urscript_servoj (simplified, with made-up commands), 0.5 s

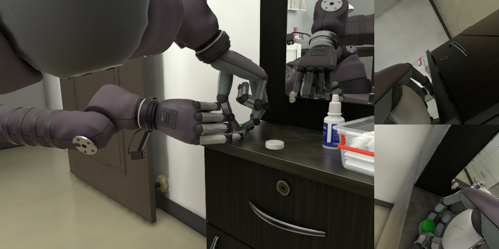R joints 59 61 80 100 -118 79 81, 693 -405 642, 5 0 -100, 77 -64 4, 10, tips 17 34 138, 28 70 144, 5 48 137, -9 37 58, -24 36 52. L joints 3 105 72 76 -137 7 -54, 669 -406 634, 79 -60 -14, 61 79 2, 18, tips 13 -15 140, 16 -59 139, 7 -37 66, -9 -36 57, -23 -35 52. Torso joints 182. Camera 92 -680 789, 81 54 -21, 55 -84 -4
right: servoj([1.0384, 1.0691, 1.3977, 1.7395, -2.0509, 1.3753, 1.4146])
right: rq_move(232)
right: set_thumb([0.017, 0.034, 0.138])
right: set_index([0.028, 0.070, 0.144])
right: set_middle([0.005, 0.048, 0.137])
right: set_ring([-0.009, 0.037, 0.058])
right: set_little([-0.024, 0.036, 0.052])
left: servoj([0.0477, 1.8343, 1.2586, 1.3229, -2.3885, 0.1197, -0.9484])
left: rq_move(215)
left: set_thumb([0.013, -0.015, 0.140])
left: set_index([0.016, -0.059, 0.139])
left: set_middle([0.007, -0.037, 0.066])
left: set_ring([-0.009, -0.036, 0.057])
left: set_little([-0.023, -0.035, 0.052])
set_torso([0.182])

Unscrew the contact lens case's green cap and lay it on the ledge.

right: servoj([1.0246, 1.0726, 1.3927, 1.7302, -2.0487, 1.3947, 1.4270])
right: rq_move(255)
right: set_thumb([0.015, 0.033, 0.138])
right: set_index([0.022, 0.048, 0.138])
right: set_middle([0.006, 0.058, 0.142])
right: set_little([-0.023, 0.036, 0.051])
left: servoj([0.0441, 1.8243, 1.2467, 1.3212, -2.3754, 0.1087, -0.9472])
left: rq_move(247)
left: set_thumb([0.013, -0.027, 0.138])
left: set_index([0.016, -0.054, 0.137])
left: set_middle([0.007, -0.037, 0.065])
left: set_ring([-0.009, -0.036, 0.058])
left: set_little([-0.023, -0.035, 0.053])
